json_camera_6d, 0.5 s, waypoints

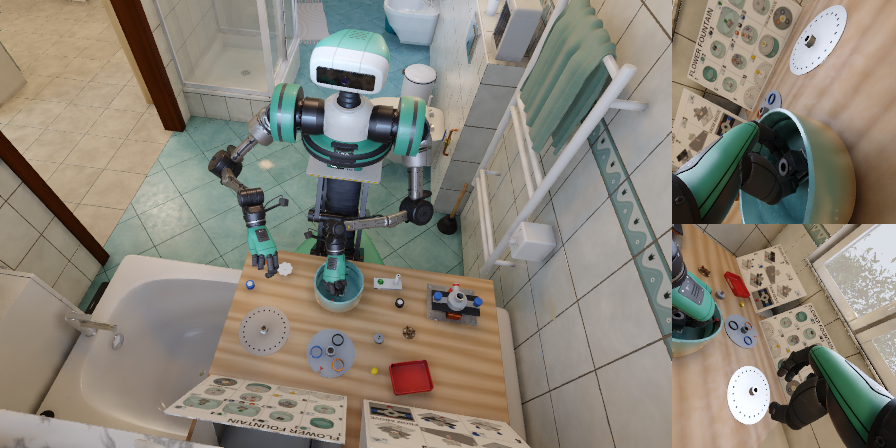R -214 133 1151, -16 81 57, 52 56 -64, 38, tips 15 20 124, 24 73 125, 6 73 125, -10 40 66, -21 39 60. L 6 216 1303, 29 65 70, 32 -76 57, 29, tips 15 -23 124, 23 -67 125, 6 -67 125, -10 -42 56, -22 -42 51. Base. Camera 1220, 3 -59 -81
{"right": {"position": [-0.214, 0.133, 1.151], "rotation": [0.838, -0.197, 0.508, 0.522, 0.559, -0.644], "gripper": 0.038, "thumb": [0.015, 0.020, 0.124], "index": [0.024, 0.073, 0.125], "middle": [0.006, 0.073, 0.125], "ring": [-0.010, 0.040, 0.066], "little": [-0.021, 0.039, 0.060]}, "left": {"position": [0.006, 0.216, 1.303], "rotation": [-0.902, -0.059, 0.427, 0.318, -0.759, 0.568], "gripper": 0.029, "thumb": [0.015, -0.023, 0.124], "index": [0.023, -0.067, 0.125], "middle": [0.006, -0.067, 0.125], "ring": [-0.010, -0.042, 0.056], "little": [-0.022, -0.042, 0.051]}, "base": [0.000, 0.000, 0.000]}

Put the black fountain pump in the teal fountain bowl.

{"right": {"position": [-0.214, 0.133, 1.151], "rotation": [0.838, -0.197, 0.508, 0.522, 0.559, -0.644], "gripper": 0.038, "thumb": [0.015, 0.021, 0.124], "index": [0.024, 0.072, 0.126], "middle": [0.006, 0.074, 0.125], "ring": [-0.010, 0.040, 0.067], "little": [-0.021, 0.039, 0.059]}, "left": {"position": [0.006, 0.222, 1.310], "rotation": [-0.902, -0.055, 0.428, 0.318, -0.754, 0.574], "gripper": 0.014, "thumb": [0.016, -0.040, 0.120], "index": [0.023, -0.059, 0.123], "middle": [0.006, -0.059, 0.123], "ring": [-0.010, -0.043, 0.056], "little": [-0.021, -0.041, 0.051]}, "base": [0.000, 0.000, 0.000]}
